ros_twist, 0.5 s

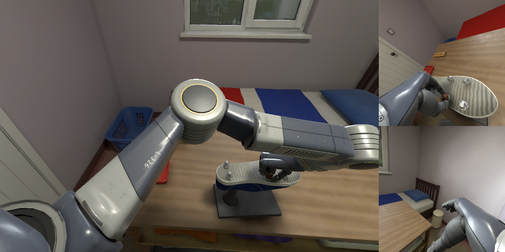R 302 -502 373, 61 8 -79, 60 -70 39, 96, tips 15 -12 123, 21 106 124, 4 106 125, -13 107 122, -28 104 102. L 494 -72 194, 0 0 -100, -40 -91 0, 7, tips 15 -31 125, 16 -61 126, 7 -45 63, -10 -43 56, -22 -42 51. Base. Head 22 39. Camera 112 29 637, 72 29 -63, 37 -93 0

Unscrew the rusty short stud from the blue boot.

right_twist: {linear: {x: 0.000, y: 0.000, z: 0.000}, angular: {x: 0.00, y: 0.00, z: 0.00}}
right_gripper: {position: 0.096}
right_thumb: {thumb_x: 0.000, thumb_y: 0.000, thumb_z: 0.000}
right_index: {index_x: 0.000, index_y: 0.000, index_z: 0.000}
right_middle: {middle_x: 0.000, middle_y: 0.000, middle_z: 0.000}
right_ring: {ring_x: 0.000, ring_y: 0.000, ring_z: 0.000}
right_little: {little_x: 0.000, little_y: 0.000, little_z: 0.000}
left_twist: {linear: {x: 0.004, y: 0.000, z: 0.000}, angular: {x: -0.01, y: 0.00, z: -1.52}}
left_gripper: {position: 0.014}
left_thumb: {thumb_x: -0.001, thumb_y: 0.009, thumb_z: 0.000}
left_index: {index_x: -0.002, index_y: -0.009, index_z: 0.000}
left_middle: {middle_x: -0.001, middle_y: 0.003, middle_z: 0.011}
left_ring: {ring_x: 0.000, ring_y: 0.006, ring_z: 0.011}
left_little: {little_x: -0.001, little_y: 0.003, little_z: 0.007}
cmd_vel: {linear: {x: 0.000, y: 0.000}, angular: {z: 0.000}}
head: {pan: 0.00, tilt: 0.00}
